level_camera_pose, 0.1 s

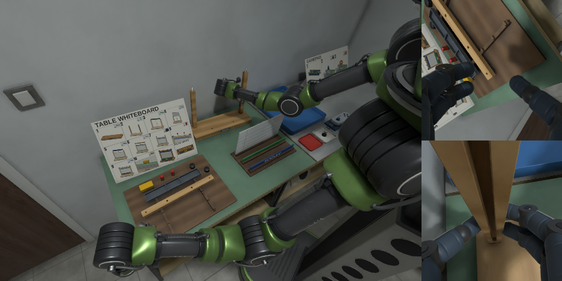R 187 731 1021, 68 67 29, 41 -3 -91, 17, tips 0 -17 145, 12 17 146, -12 17 147. L -195 695 224, 10 79 61, -29 61 -74, 37, tips 0 28 145, 12 -27 146, -12 -27 146. Base. Camera 874, 1 73 68, 100 -1 0
R547683505568567529541497409017t500500500i500500500m500500500 L451674306510579561471561426037t500500500i500500500m500500500 B500500500

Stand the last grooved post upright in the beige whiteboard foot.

R546685505568567529541497409002t500514495i500488495m500486495 L451674306510579561471561426038
